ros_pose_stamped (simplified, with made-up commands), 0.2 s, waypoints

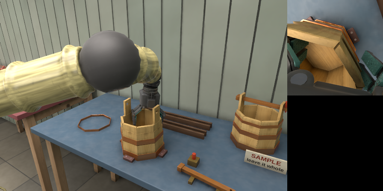R 769 -234 98, -10 4 -99, 88 -46 -11, 108. Camera 274 -903 563, 54 75 -37, 81 -59 -3
pose: {position: {x: 0.7693, y: -0.2337, z: 0.0983}, orientation: {x: -0.855, y: -0.516, z: 0.034, w: 0.045}}
gripper: {position: 0.1078}

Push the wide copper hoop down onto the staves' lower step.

pose: {position: {x: 0.7655, y: -0.2294, z: 0.0948}, orientation: {x: -0.856, y: -0.512, z: 0.039, w: 0.053}}
gripper: {position: 0.1072}
